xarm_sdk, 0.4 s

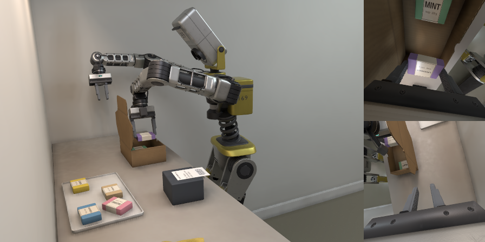R 571 -186 1145, -9 41 -91, 98 20 -1, 30. L 388 62 1003, -6 34 -94, -99 -16 1, 79. Base. Camera 463 1403 1371, -18 -96 -23, -98 19 -4
right.set_servo_cartesian([571.4, -186.0, 1144.9, -179.6, -25.0, 101.6])
right.set_gripper_position(233)
left.set_servo_cartesian([387.7, 62.0, 1003.4, 179.5, 20.0, -80.9])
left.set_gripper_position(612)
base.move(0.0, 0.0, 0.0)

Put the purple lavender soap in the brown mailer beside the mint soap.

right.set_servo_cartesian([571.3, -186.0, 1145.0, -179.6, -25.0, 101.6])
left.set_servo_cartesian([405.0, 15.3, 989.3, 180.0, 20.1, -78.2])
left.set_gripper_position(536)
base.move(0.1, 0.0, 0.0)
